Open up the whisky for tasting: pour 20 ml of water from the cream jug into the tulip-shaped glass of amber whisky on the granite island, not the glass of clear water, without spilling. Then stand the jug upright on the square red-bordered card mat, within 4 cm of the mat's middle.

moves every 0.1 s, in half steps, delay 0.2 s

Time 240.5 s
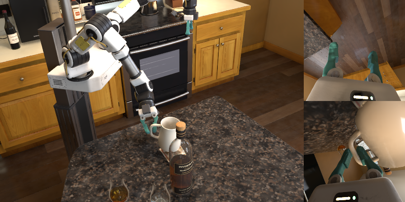C533 R484694493515557419598481504011e436594535 L535647653500600500528500596072e470606696

R498524500
R496512499
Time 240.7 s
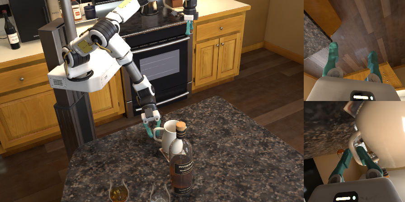C533 R486699494516557419598481506011e440599534 L536647653500600500528500596072e470606696

R496504501
hold
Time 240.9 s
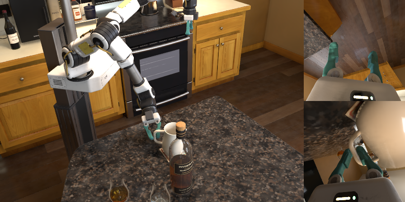C533 R486702494517557419598480506011e441602533 L535647653500600500528500596072e470606696

hold
hold
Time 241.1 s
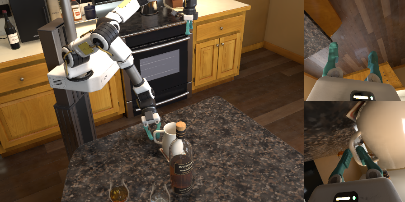C533 R486702495517557419598480506010e442603533 L535647653500600500528500596072e470606696

hold
hold
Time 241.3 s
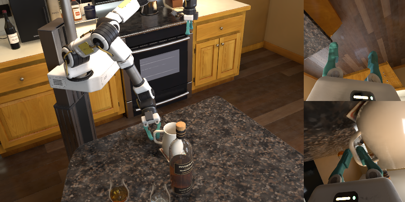C533 R486702495517557419598480506010e442603533 L535647653500600500528500596072e470606696

hold
R498500498500500500514
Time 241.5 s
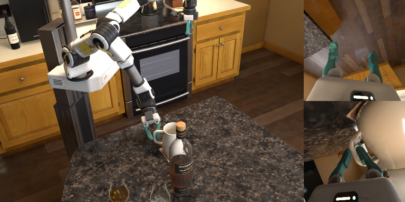C533 R486702495517557419598480506010e442603533 L535647653500600500528500596072e470606696

hold
hold
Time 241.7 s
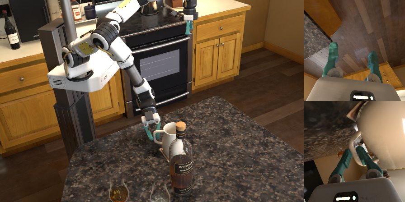C533 R486702495517557419598480506010e442603533 L535647653500600500528500596072e470606696

hold
hold
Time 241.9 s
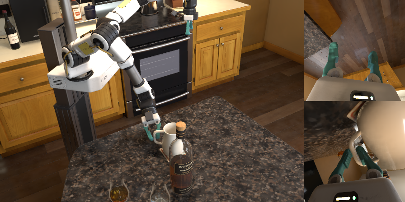C533 R486702494517557419598480506011e442603533 L535647653500600500528500596072e470606696

hold
hold
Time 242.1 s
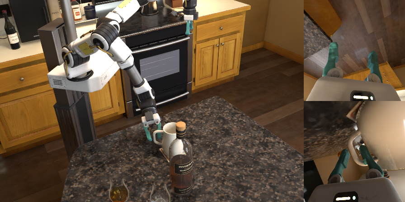C533 R486702494517557419598480506024e442603533 L535647653500600500528500596072e470606696

hold
hold
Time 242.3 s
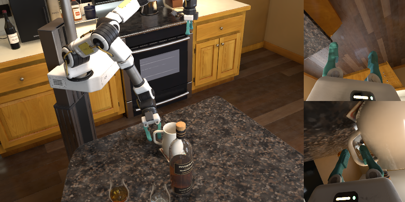C533 R486702494517557419598480506024e442603533 L535647653500600500528500596072e470606696

hold
hold
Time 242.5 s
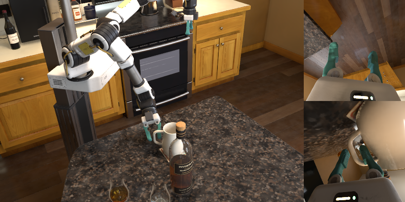C533 R486702494517557419598480506024e442603533 L535647653500600500528500596072e470606696

R496498499
hold
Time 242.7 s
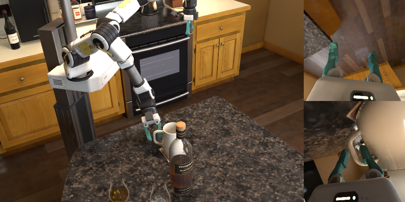C533 R486702494517557419598480506024e442603533 L535647653500600500528500596072e470606696

hold
R498500500
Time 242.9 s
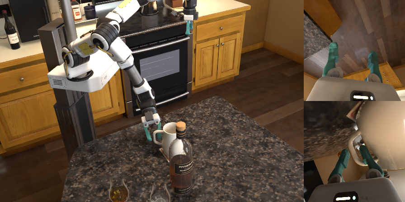C533 R486702494517557419598480506024e442603533 L535647653500600500528500596072e470606696

hold
R497498504
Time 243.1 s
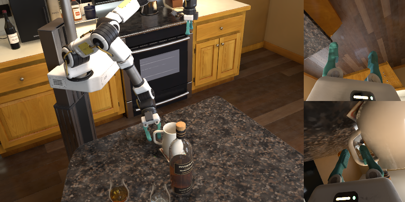C533 R486702494517557419598480506024e442603533 L535647653500600500528500596072e470606696

R496492513
R493486531
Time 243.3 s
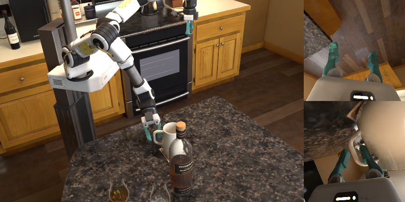C533 R486703494517557419598480506024e442603532 L535647653500600500528500596072e470606696

R487476553
R484468568
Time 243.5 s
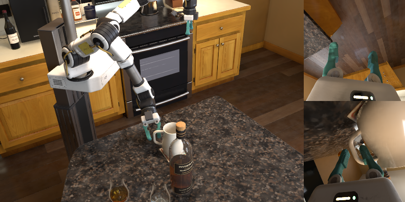C533 R486702496517557419598480506024e442602533 L535647653500600500528500596072e470606696

R483462574
R484460566
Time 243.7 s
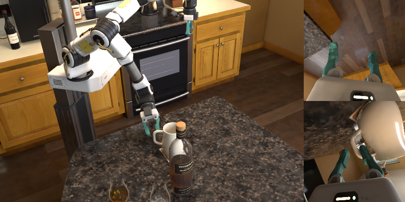C533 R484699502517557419598480507024e441600535 L535647653500600500528500596072e470606696

R488468547
R493482527
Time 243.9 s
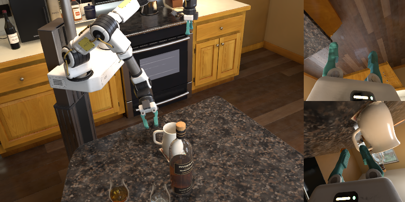C533 R483695509517557419598480507024e441596538 L535647653500600500528500596072e470606696

R496492511
hold
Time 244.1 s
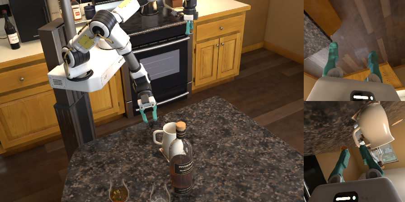C533 R482692514517557419598480507024e440593541 L535647653500600500528500596072e470606696

hold
hold
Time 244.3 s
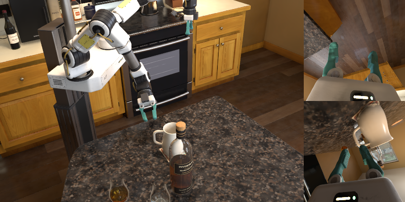C533 R482692515517557419598480506024e440593542 L535647653500600500528500596072e470606696

hold
hold
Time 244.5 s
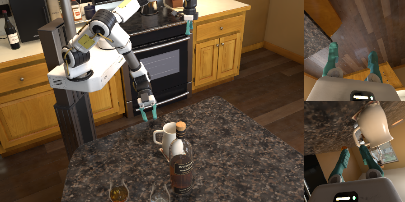C533 R482692514517557419598480506024e440592542 L535647653500600500528500596072e470606696

hold
hold
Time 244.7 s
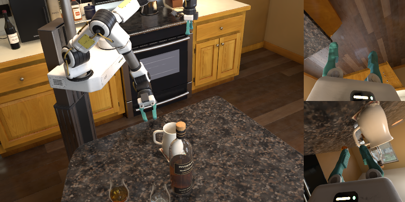C533 R482692514517557419598480506024e440592542 L535647653500600500528500596072e470606696

hold
hold
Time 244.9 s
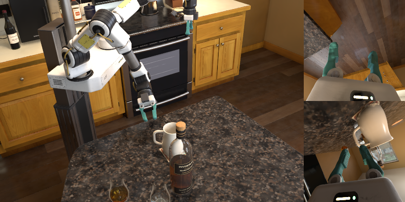C533 R482692514517557419598480506024e440592542 L535647653500600500528500596072e470606696

hold
hold
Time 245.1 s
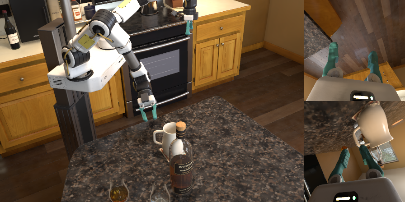C533 R482692514517557419598480506024e440592542 L535647653500600500528500596072e470606696

hold
hold
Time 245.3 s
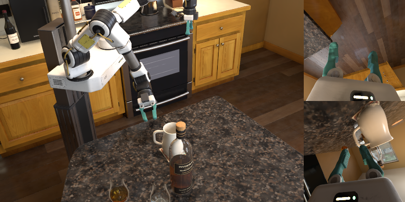C533 R482692514517557419598480506024e440592542 L535647653500600500528500596072e470606696

hold
hold
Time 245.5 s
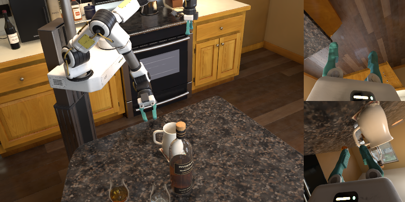C533 R482692514517557419598480506024e440592542 L535647653500600500528500596072e470606696

hold
hold
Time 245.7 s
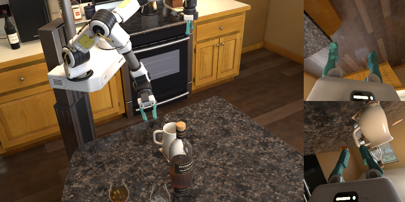C533 R482692514517557419598480506024e440592542 L535647653500600500528500596072e470606696

done
